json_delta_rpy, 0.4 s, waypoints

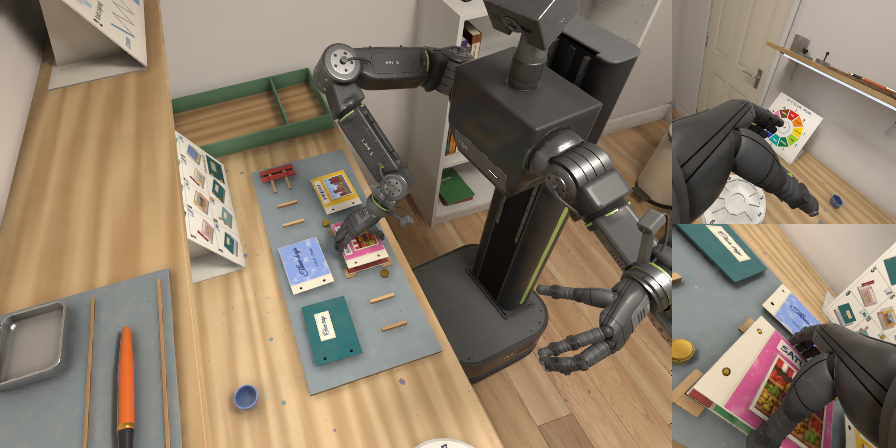R 433 -25 36, 1 -3 -100, 99 -12 1, 81, tips 13 -19 99, 18 96 100, 3 96 102, -10 96 100, -24 89 85. L 397 455 410, 72 -56 -41, -64 -76 -8, 81, tips 13 10 103, 18 -89 104, 3 -90 105, -11 -90 102, -24 -88 86. Base. Camera 720 607 946, -22 -61 -76, -90 42 -7

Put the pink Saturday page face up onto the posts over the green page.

{"right": {"position": {"x": 0.1, "y": 0.8, "z": -2.0}, "thumb": {"thumb_x": -1.4, "thumb_y": 1.9, "thumb_z": 0.1}, "index": {"index_x": 0.0, "index_y": -1.9, "index_z": 0.9}, "middle": {"middle_x": 0.1, "middle_y": -1.9, "middle_z": 0.2}, "ring": {"ring_x": 0.3, "ring_y": -2.8, "ring_z": 1.0}, "little": {"little_x": 0.0, "little_y": 0.7, "little_z": -0.2}}, "left": {"position": {"x": 0.0, "y": 0.2, "z": -0.1}, "rotation": {"roll": 0.1, "pitch": 0.0, "yaw": 0.0}, "thumb": {"thumb_x": -0.1, "thumb_y": 0.0, "thumb_z": 0.0}, "ring": {"ring_x": 0.0, "ring_y": -0.1, "ring_z": 0.0}}, "base": {"forward": 0.0, "left": 0.1, "turn_left": 0.0}}
